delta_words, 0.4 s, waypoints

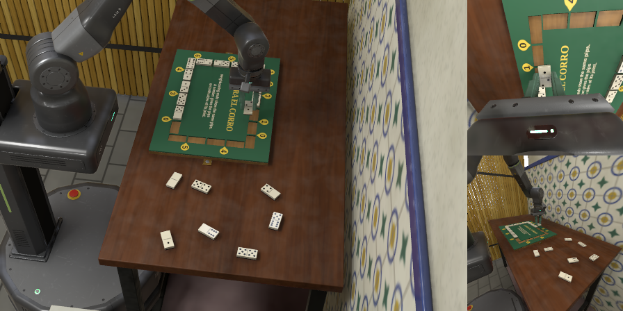R 61 1297 1335, 0 100 0, -100 0 8, 23. Base. Camera 1373, 1 75 66, 100 -1 0

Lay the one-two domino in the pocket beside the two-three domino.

R right 18 down 26 away 21 cw 2 close 8 B500500500
